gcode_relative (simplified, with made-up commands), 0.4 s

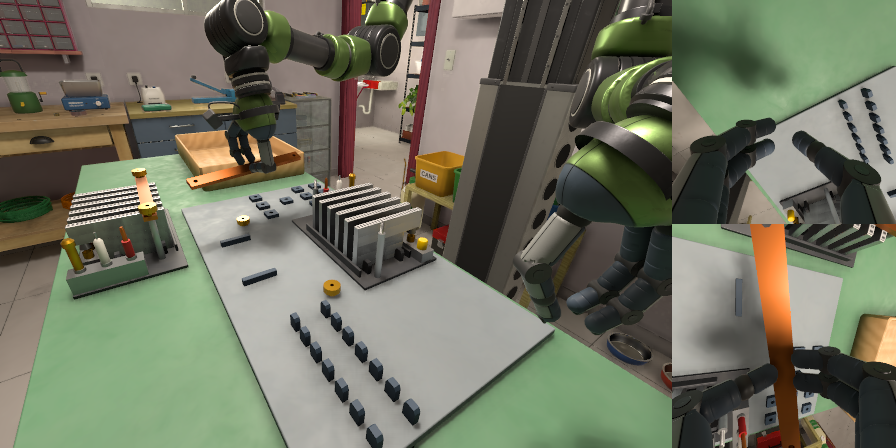R 628 -108 151, 5 -39 -92, 20 -90 39, 12, tips 0 -14 128, 12 15 130, -12 15 130. L 524 419 165, 0 0 -100, 84 -55 0, 16, tips 0 17 146, 12 -17 147, -12 -16 147. Base. Camera 804 479 348, -48 -74 -47, -85 53 2

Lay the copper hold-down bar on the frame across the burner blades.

T1 G91 G1 X-19.0 Y23.3 Z3.8 A-11.3 B-4.4 C36.4 S0.3
T2 G91 G1 X0.0 Y0.0 Z0.0 A0.0 B0.0 C0.0 S16.0
